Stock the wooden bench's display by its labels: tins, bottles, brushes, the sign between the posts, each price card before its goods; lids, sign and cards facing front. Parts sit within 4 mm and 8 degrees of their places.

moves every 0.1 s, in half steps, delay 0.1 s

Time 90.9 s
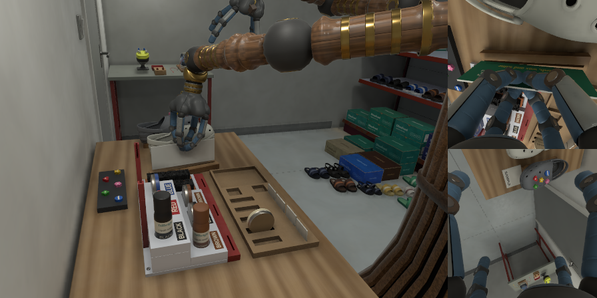C524 R507530563463591516432461562195t500390679i609500679m500609679r391500679e611493616 L469607500485598484535520591003t500511678i510500678m499488678r488499678e535518425

L494448464515532508500
L494454459515532510500
L494458459515530513500i469499476r531503477
L496462457515530516500
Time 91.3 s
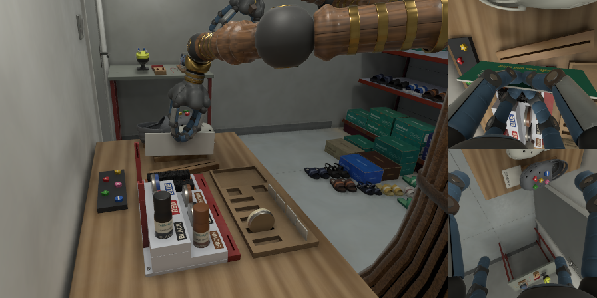C524 R507530563463591516432461562195t500390679i609500679m500609679r391500679e611493616 L467596493475597499556515582003t500511678i510500678m499488678r488499678e528512402

L494464456512530519500e495488406
L493464452508530520500e500482409
L490464449504532519500e503482421
L489464444498532516500e505478429
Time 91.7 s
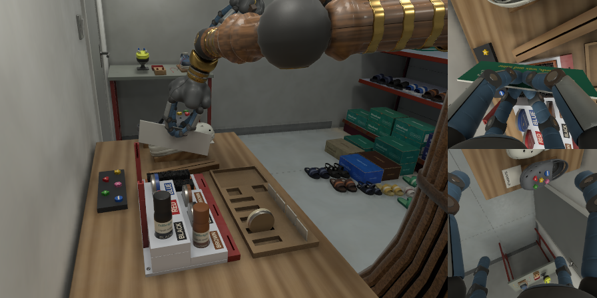C524 R508530563463591516432461562195t500390679i609500679m500609679r391500679e611493616 L465588484463592514571519568003t500511678i510500678m499488678r488499678e527508379

L488462443493532512500m503532476r531504477
L486460442490534510500
L486462442487534507500
L486462439484532507500e508462459
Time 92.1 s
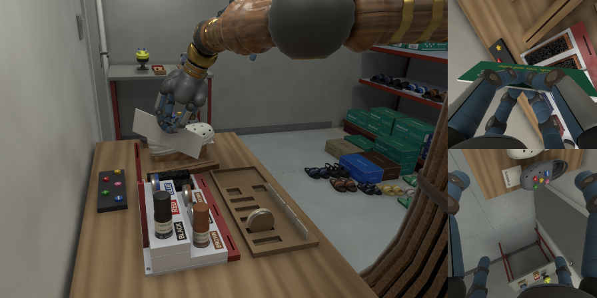C524 R507530563463591516432461562195t500390679i609500679m500609679r391500679e611493616 L461580472459589518584529546003t500511678i510500678m499488678r488499678e529503363

L486462439484532507500
L486462439484534504500
L486466439484534501500e511468468
L484466441483532497500
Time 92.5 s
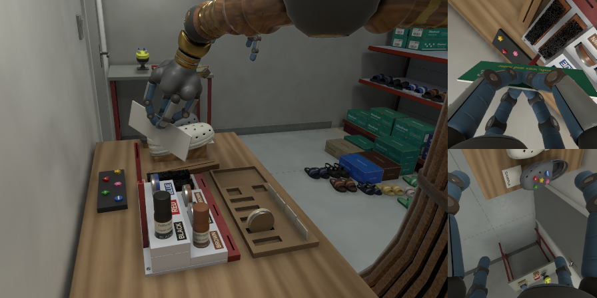C524 R508530563463591516432461562195t500390679i609500679m500609679r391500679e611493616 L458572458460590518591537519003t500511678i510500678m499488678r488499678e531495353

L485468443483530491500t499478485i469498476m504532476r531505477
L485468446486530485500
L486474447489532483500
L485476446491532481500e498496504
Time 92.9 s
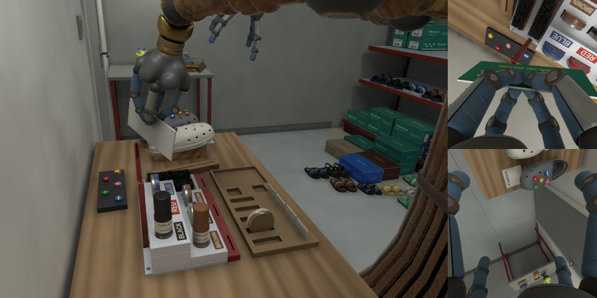C524 R507530563463591516432461562195t500390679i609500679m500609679r391500679e611493616 L455566446471594516595530493003t500511678i510500678m499488678r488499678e533489348

L485480443492532483500e498500504
L484486441496532484500e497506506
L486494442499532484500
L487508451500530492500
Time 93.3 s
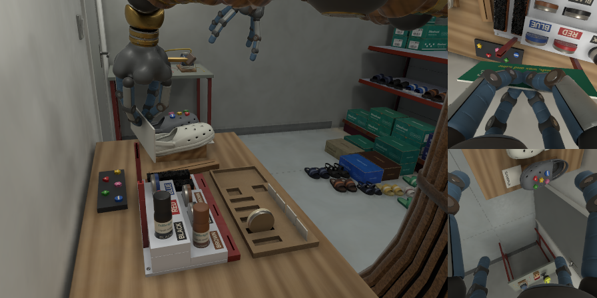C524 R508530563463591516432461562195t500390679i609500679m500609679r391500679e611493616 L451563434488598518593517468003t500511678i510500678m499488678r488499678e534489347

L493524466503526497500
L498528480501516499500t499478485r531506477
L502522493500508500500
L503514500
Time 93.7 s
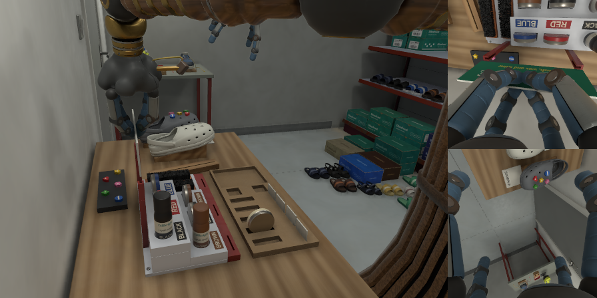C524 R507530563463591516432461562195t500390679i609500679m500609679r391500679e611493616 L450567428495598520587514454003t500511678i510500678m499488678r488499678e534494345

hold
hold
Lt499478485i469497476m505532476r531507477
Lt499478485
L504502499497500503500t499478485
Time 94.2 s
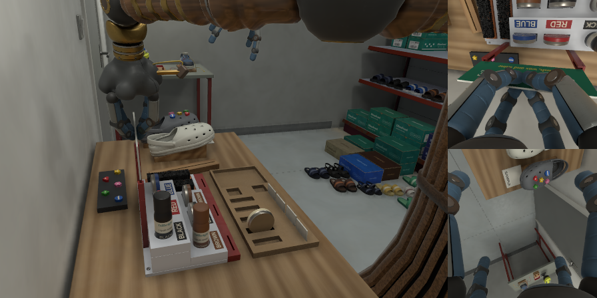C524 R508530563463591516432461562195t500390679i609500679m500609679r391500679e611493616 L450569428495598520587514453003t500511678i510500678m499488678r488499678e534495346

L503506500t499478485
L503508500499498501500t499478485
L504508499t499478485
L503508497499500501500t499478485
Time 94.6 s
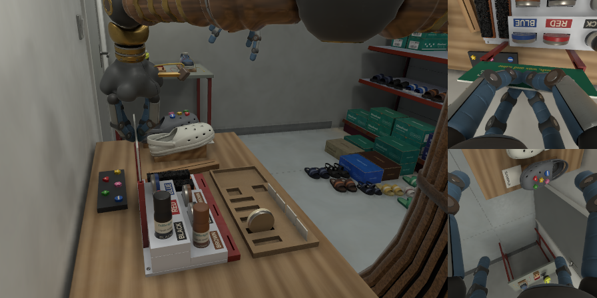C524 R508530563463591516432461562195t500390679i609500679m500609679r391500679e611493616 L450570428493598519587515453003t500511678i510500678m499488678r488499678e534496346

Lt499478485
L503502497t498478485
Lt498478485r531508477
Lt498478485
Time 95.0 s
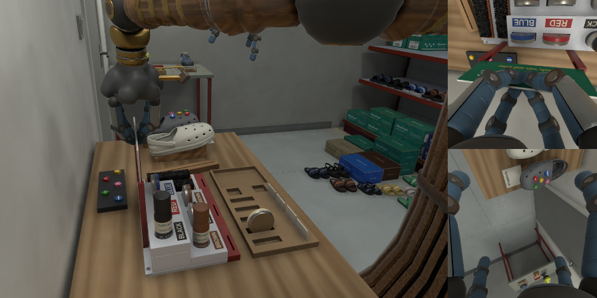C524 R507530563463591516432461562195t500390679i609500679m500609679r391500679e611493616 L450572428493598518587515453003t500511678i510500678m499488678r488499678e534496346

Lt498478485
Lt498478485
L503508500t498478485e495504510
L503520500t498478485m506532476e495506510
L503526497t498478485
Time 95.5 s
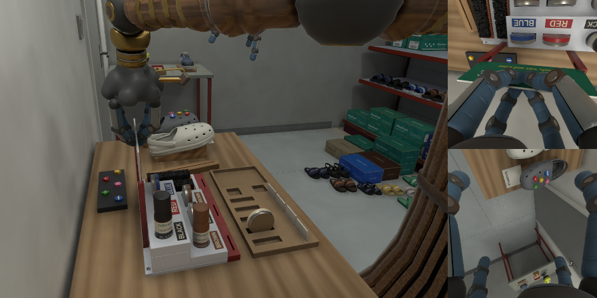C524 R508529563463591516432461562195t500390679i609500679m500609679r391500679e611493616 L450573428493598518587515453003t500511678i510500678m499488678r488499678e534496346

L503524497t498478485
L503524497t498478485
L503524497t499483490i476497483m504525484r525506484
L503514497t500494497i491499495m502509495r509502495
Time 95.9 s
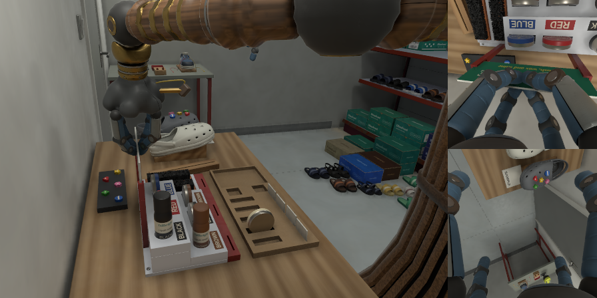C524 R507530563463591516432461562195t500390679i609500679m500609679r391500679e611493616 L450580428493598518587515453003t500511678i510500678m499488678r488499678e534499346

L501504499t500501500i501500500m500499500r499500500
Li501500500
L503500497t500502499i501500499m500499499r499501499
Lt500502499i502500499m501498499r498501499
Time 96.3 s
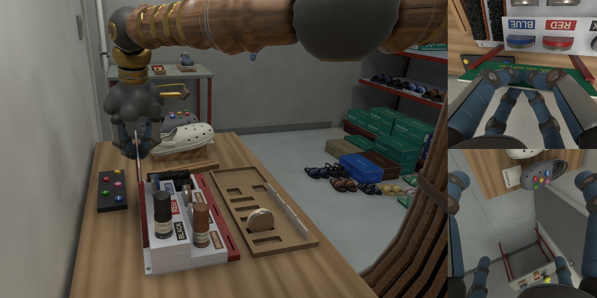C524 R508530563463591516432461562195t500390679i609500679m500609679r391500679e611493616 L450581428493598518587515453008t500513679i513501679m498486679r485498679e534501347

Lt500506499i506499499m501495499r495501499
Lt500508500i509499500m502492500r492501500
Li508499501r493501501
Lt500503501i504500501m501497501r497501501
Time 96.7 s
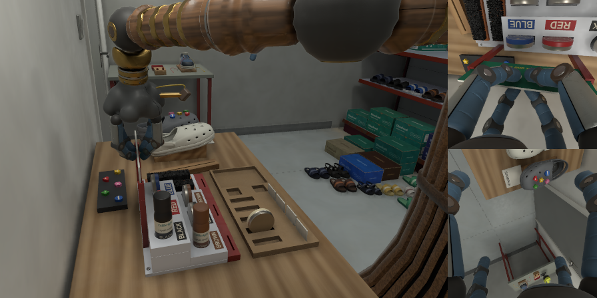C524 R507530563463591516432461562195t500390679i609500679m500609679r391500679e611493616 L450581428493598518587515453020t500520678i519500678m499481678r480499678e534501346

hold
hold
hold
hold
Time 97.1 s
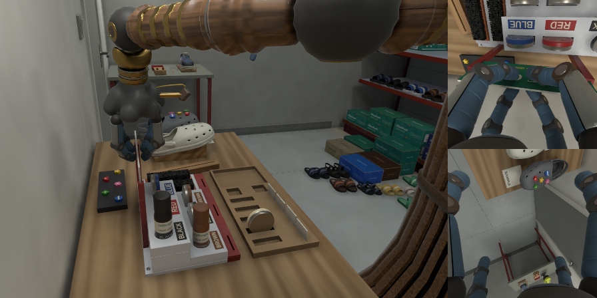C524 R508530563463591516432461562195t500390679i609500679m500609679r391500679e611493616 L450581428493598518587515453023t500521679i521500679m500479679r478500678e534501346

hold
hold
hold
L503482497
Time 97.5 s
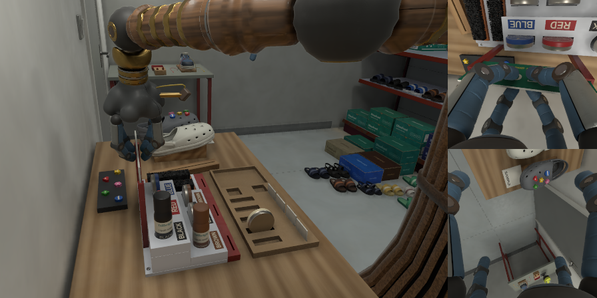C524 R507530563463591516432461562195t500390679i609500679m500609679r391500679e611493616 L450581428493598518587515453023t500521679i521500679m500479678r479500678e534501346

L503464497500502500500
L508444500499508501500e497472503
L517434503497516506500e500460500
L536448510497522511500
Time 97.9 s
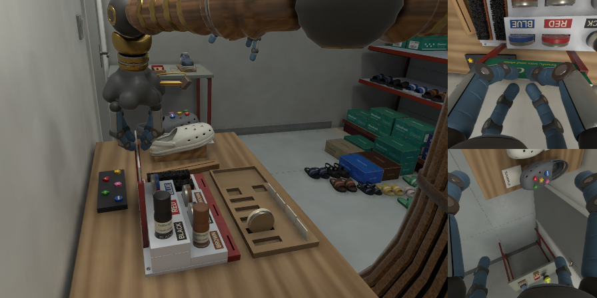C524 R507530563463591516432461562195t500390679i609500679m500609679r391500679e611493616 L451572429492598517585515449023t500521679i521500679m500479678r479500678e534497346

L556472516495526515500
L566492518492526521500
L571508521492526524500e517488465
L571518521494528525500e515490469
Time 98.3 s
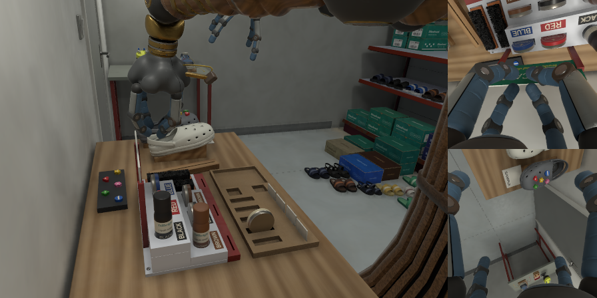C524 R508530563463591516432461562195t500390679i609500679m500609679r391500679e611494616 L462568432482597515571523433023t500521679i521500679m500479678r479500678e537490339

L570524519494528525500e514496474
L570530519492528524500e509500483
L571532521492528521500e506500489
L576538522491530517500e500506500
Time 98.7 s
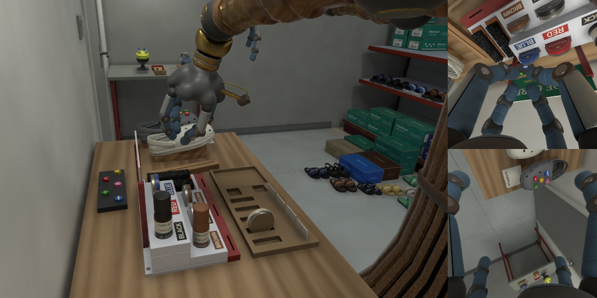C524 R508530563463591516432461562195t500390679i609500679m500609679r391500679e611493616 L477573437466593515549531418023t500521679i521500679m500479678r479500678e541488332

L579540522487532512500e496508504
L579544522486534508500e491508514
L578546525486534505500e486508524
L578546525487534504500e486510524
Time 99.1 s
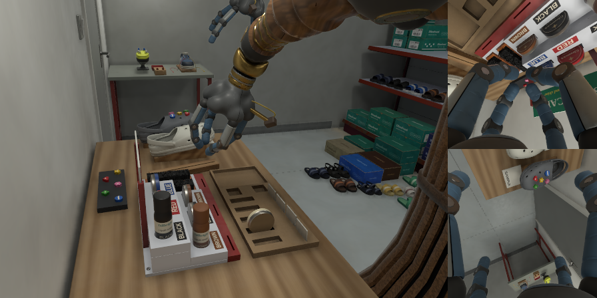C524 R508530563463591516432461562195t500390679i609500679m500609679r391500679e611493616 L494583443461591515524526406023t500521679i521500679m500479678r479500678e540489333

L577546524486534502500e483508532
L574546521486534497500e483510535
L569540521485532490500e482506539
L564538519485530484500e482500542
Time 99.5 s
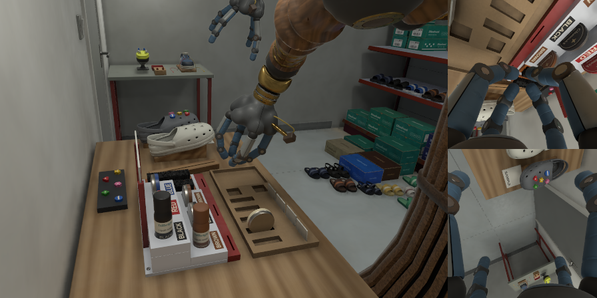C524 R508530563463591516432461562195t500390679i609500679m500609679r391500679e611493616 L510593448465593515499515401023t500521679i521500679m500479678r479500678e537491339

L557536520484530480500e480498549
L553534519485528475500e483506546
L552532517488526476500e484508545
L552536514488526476500
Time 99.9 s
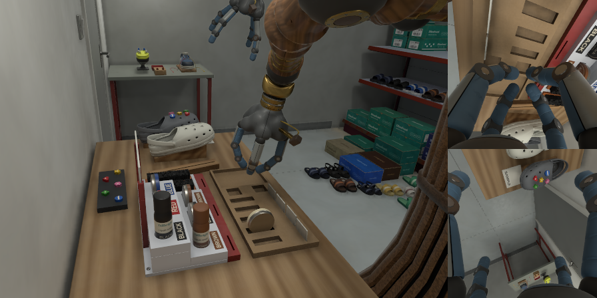C524 R508530563463591516432462562195t500390679i609500679m500609679r391500679e611493616 L523602453483598510478506403023t500521679i521500679m500479678r479500678e533491349

L550536516489528477500
L550538516491528481500
L548536516492526486500
L535530511495518491500
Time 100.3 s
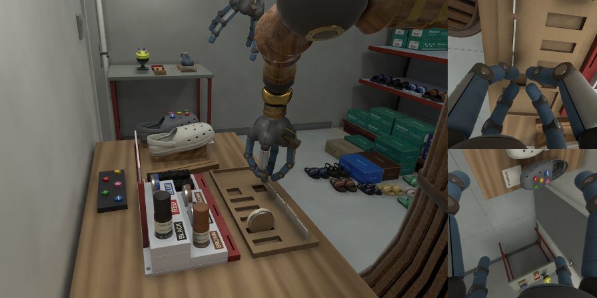C524 R507530563463591516432461562195t500390679i609500679m500609679r391500679e611493616 L535610457500600503459503409023t500521679i521500679m500479678r479500678e530495358

L521520505499512496500
L510510499
L503502497500502500500
hold
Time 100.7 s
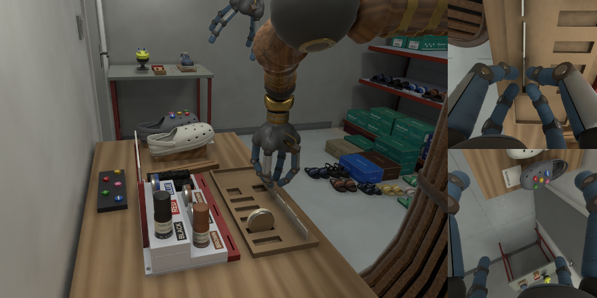C524 R508530563463591516432461562195t500390679i609500679m500609679r391500679e611493616 L539615458503600501452503413023t500521679i521500679m500479678r479500678e529500362

hold
hold
hold
L500508497500500497500
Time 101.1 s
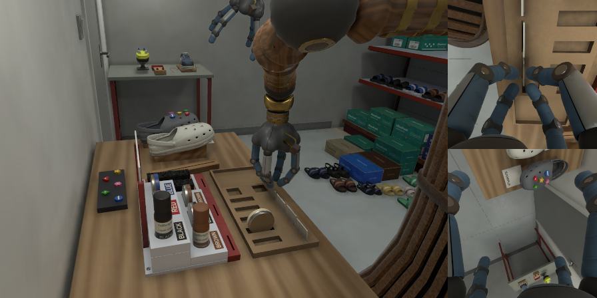C524 R507530563463591516432461562195t500390679i609500679m500609679r391500679e611493616 L538615458503600501451503413023t500521679i521500679m500479678r479500678e529500363

L499520499502500496500e500516503
L499526499502500496500e500518503
L501526499t500497500i498500500m500502500r502500500e500520506
L503520497t500495500i496500500m500504500r504500500e500516506
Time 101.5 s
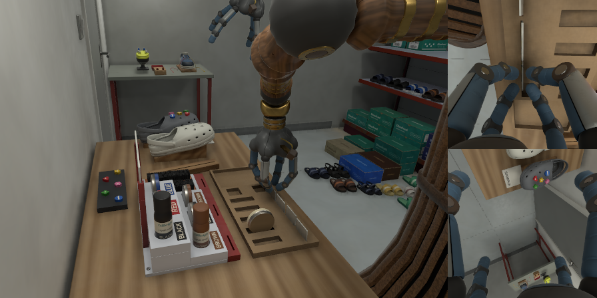C524 R507530563463591516432461562195t500390679i609500679m500609679r391500679e611493616 L538619458506600502452504413023t500521679i521500679m500479678r479500678e529502363

L503510497t500495500i496500500m500504500
Lt500495500i495500500m500505500r504500500
L501498499t500495500i495500500m500505500r504500500
Lt500495500i495500500m500505500r504500500
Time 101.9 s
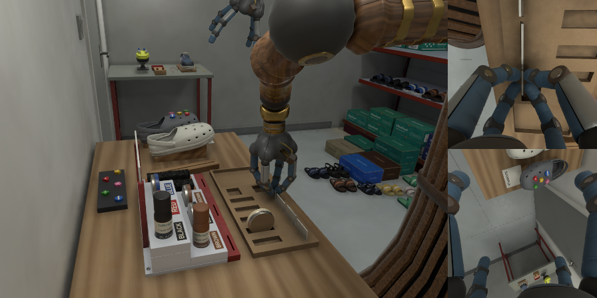C524 R508530563463591516432461562195t500390679i609500679m500609679r391500679e611493616 L538621458506600502452504413012t500515679i517500679m500483679r483500679e529504363

Lt500495500i495500500m500505500r505500500
Lt500500499i500500499m500501500r505500501
Lt500501499i500500499r505500500
Lt500493497i491500496m500508496r506500496
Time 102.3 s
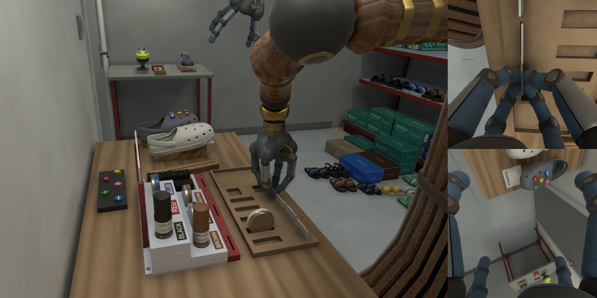C524 R508530563463591516432461562195t500390679i609500679m500609679r391500679e611493616 L538621458506600502452504413008t500513680i515500679m500486680r486500680e529504363

Lt500485493i480500490m499519489r516499489
Lt500479488i471500482m499528481r525499481
Lt500479486i471501479m499529479r527500480
L501492499t500480487i472502480m499529480
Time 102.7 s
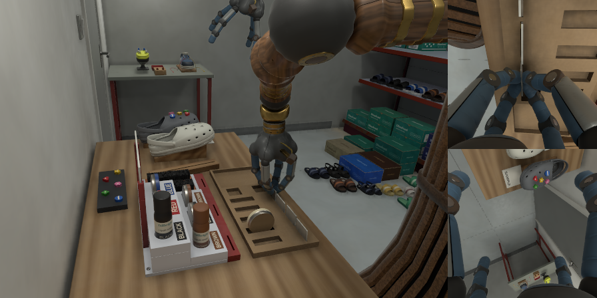C524 R507530563463591516432461562195t500390679i609500679m500609679r391500679e611493616 L538621458506600502452504413002t500510678i512499679m501488678r489500678e529504363

L501478499
L493468496m499528481r525500482
L481466488501500501500
L460472475503500503500e505474476
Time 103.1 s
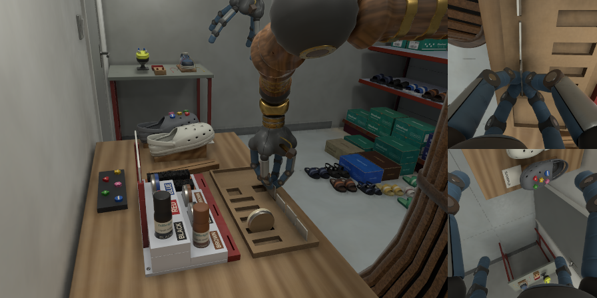C524 R508530563463591516432461562195t500390679i609500679m500609679r391500679e611493616 L537616457506600502452504413002t500510678i512498678m501488678r489500678e529501362

L433478464501500504500
L414482455501500504500
L408488452503500503500e511492462
L408494449503498506500e511496465
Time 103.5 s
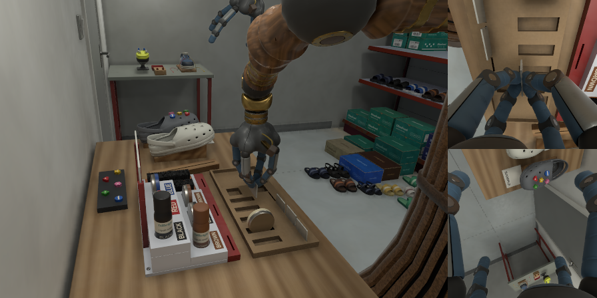C524 R507530563463591516432461562195t500390679i609500679m500609679r391500679e611493616 L521612449503600503451504413002t500510678i512498678m501488678r489500678e531497355

L407496450e509504469
L419502458503500506500e506508480
L437510465i472503481m499527482r525499482e505508487
L463518478501500504500
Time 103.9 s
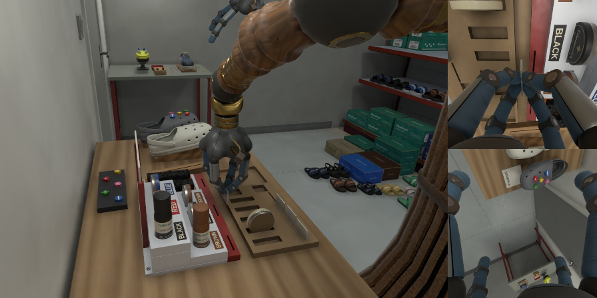C524 R507530563463591516432461562195t500390679i609500679m500609679r391500679e611493616 L501612440500600505452504413002t500510678i511498678m501488678r489500678e533496347

L485520490
L499516496
hold
hold
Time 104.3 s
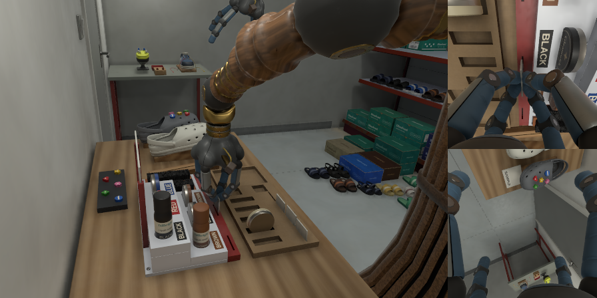C524 R507530563463591516432461562195t500390679i609500679m500609679r391500679e611493616 L497616438499600505452504413002t500510678i512498678m501488678r489500678e534499347

L501498499
hold
L501502499500502500500
L500508497499506499500
L502510496499508499500i472504480m499527481r526498481
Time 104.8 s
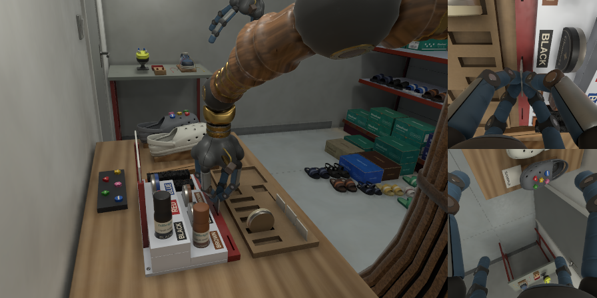C524 R508530563463591516432461562195t500390679i609500679m500609679r391500679e611493616 L497616438499600505451504413002t500510678i512498678m501488678r489500678e534499347

L503510497
L501510499
L501508499
hold
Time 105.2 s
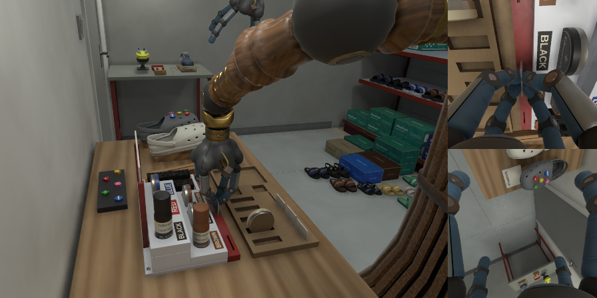C524 R507530563463591516432461562195t500390679i609500679m500609679r391500679e611493616 L497619437500600505448504415002t500510678i512499678m501488678r489500678e533501347

hold
hold
L501506501494500497500
L500510503490500495500t500485491i478504486m499521487r520498487
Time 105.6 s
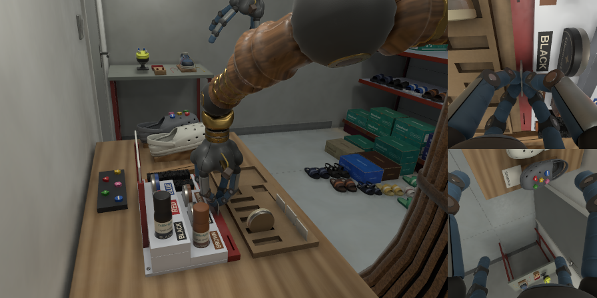C524 R508530563463591516432461562195t500390679i609500679m500609679r391500679e611493616 L497620437500600504448503414002t500510678i512499678m501488678r489500678e533502348

L501508504493500498500t500495497i492501496m500507496r507499496
L501504499t500501500i501500500m500499500r499500500
Lt500501500m500499500r499500500
L506500497t500502499i501500499m500499499r498500499
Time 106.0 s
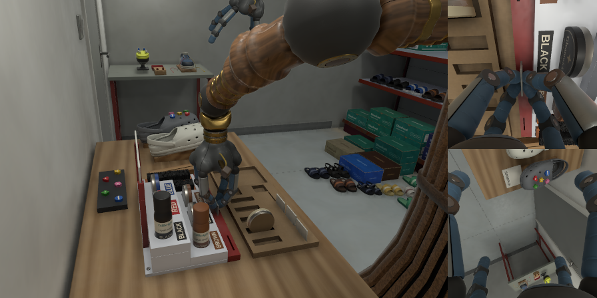C524 R507530563463591516432461562195t500390679i609500679m500609679r391500679e611493616 L497621438502600500448500414005t500511679i513498679m501487679r487500678e532503352

Lt500507500i505501500m499495500r494500500
Li505502500r495500500
Lt500506500r495500501
hold
